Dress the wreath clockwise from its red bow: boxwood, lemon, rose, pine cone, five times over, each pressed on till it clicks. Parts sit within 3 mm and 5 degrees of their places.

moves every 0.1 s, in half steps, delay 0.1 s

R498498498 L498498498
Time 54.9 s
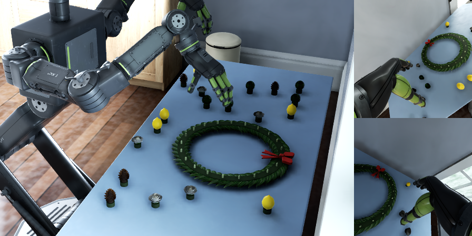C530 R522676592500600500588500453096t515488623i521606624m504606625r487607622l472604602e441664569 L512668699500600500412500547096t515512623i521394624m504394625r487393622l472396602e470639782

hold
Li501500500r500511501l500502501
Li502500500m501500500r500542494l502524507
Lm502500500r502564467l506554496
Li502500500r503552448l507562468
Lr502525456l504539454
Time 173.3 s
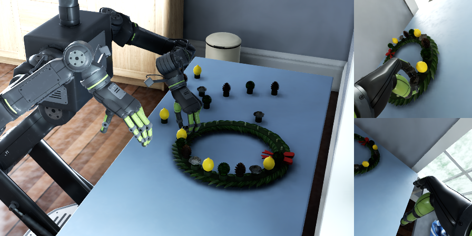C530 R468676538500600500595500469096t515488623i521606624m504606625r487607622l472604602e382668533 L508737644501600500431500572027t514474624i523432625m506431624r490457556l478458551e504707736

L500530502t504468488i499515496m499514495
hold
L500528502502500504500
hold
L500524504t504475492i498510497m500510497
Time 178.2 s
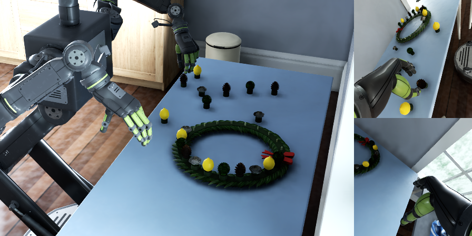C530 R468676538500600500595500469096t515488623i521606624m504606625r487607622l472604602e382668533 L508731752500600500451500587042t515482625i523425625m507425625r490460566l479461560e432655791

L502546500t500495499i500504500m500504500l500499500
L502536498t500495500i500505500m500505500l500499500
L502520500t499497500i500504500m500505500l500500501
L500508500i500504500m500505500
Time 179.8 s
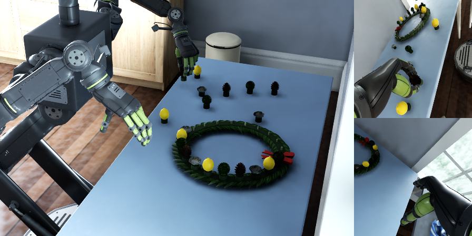C530 R468676538500600500595500469096t515488623i521606624m504606625r487607622l472604602e382668533 L508734752500600500451500587025t515473624i524432625m507433625r490460560l479460554e433656791

Ll500499498
L502496498
L500476496r500499499
L500454490500498500500
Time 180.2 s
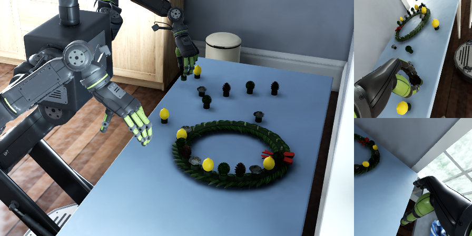C530 R468676538500600500595500469096t515488623i521606624m504606625r487607622l472604602e382668533 L508733752500600500451500587025t515473624i524432625m506433625r490459557l478459552e433656791

L502438472l500499499
L502432448500498500500r499499499
L505446416
L509464390502496500500
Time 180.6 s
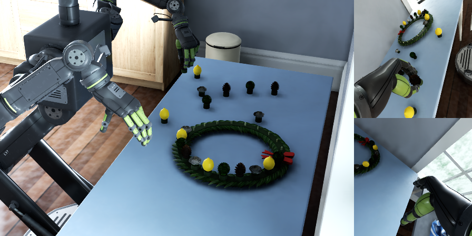C530 R468675538500600500595500469096t515488623i521606624m504606625r487607622l472604602e382668533 L508721746500600500450500587025t515473624i524432625m506433625r490458557l478458551e431653791

L511482376
L511494372500498502500
L511500374498496502500
L511500376
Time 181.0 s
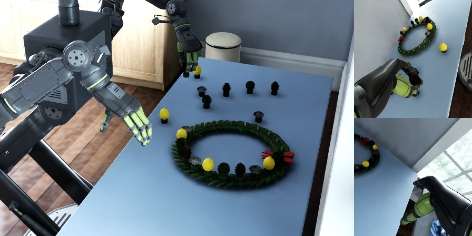C530 R468676538500600500595500469096t515488623i521606624m504606625r487607622l472604602e382668533 L510716719500600501449499586025t515473624i524432625m506433625r490458556l478458551e446654791

L511498376500496498500
L513498378500496498500e642634437
L513496376498496498500
L511496374
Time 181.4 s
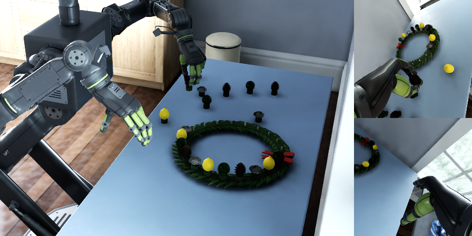C530 R468676538500600500595500469096t515488623i521606624m504606625r487607622l472604602e382669533 L513716692500600500447500585025t515473624i524432625m506433625r490458556l478458551e475679783

L509502380500498500500
L507506390500496500500
L505510412
L503516434
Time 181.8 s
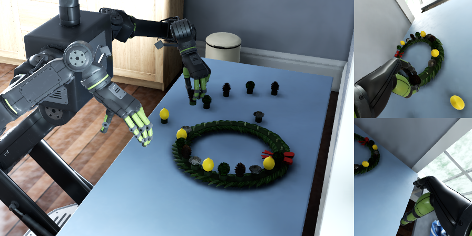C530 R468676538500600500595500469096t515488623i521606624m504606625r487607622l472604602e382669533 L515717665500600500445500583025t515473624i524432625m506433625r490458556l478458551e499695757

L500522462
L500522484500498500500
L500514496
L498502500498500498500
